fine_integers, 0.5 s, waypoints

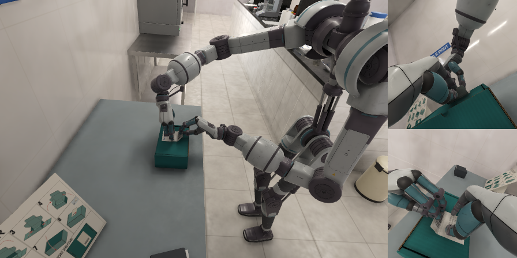R 663 -8 887, -20 6 -98, 4 100 5, 18, tips 22 32 153, 23 84 154, 9 55 93. L 608 -17 900, 88 -1 -48, -48 1 -88, 0, tips 22 -48 153, 30 -65 155, 6 -66 154. Base. Camera 637 792 1575, -8 -77 -63, -100 4 8
66263,-780,88728,-562,-29331,-777,1758,2217,3153,15324,2304,8440,15440,858,5463,9327,60788,-1666,89960,-15561,15746,-9363,0,2160,-4825,15292,3006,-6502,15476,576,-6627,15394,0,0,0

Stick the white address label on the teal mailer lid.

66054,-789,88134,-581,-29270,-826,1934,2492,2931,15389,2322,8460,15460,854,5483,9343,61118,-1672,90419,-15547,15736,-9376,397,2152,-4399,15325,2997,-6924,15479,537,-7018,15396,-7,3,1
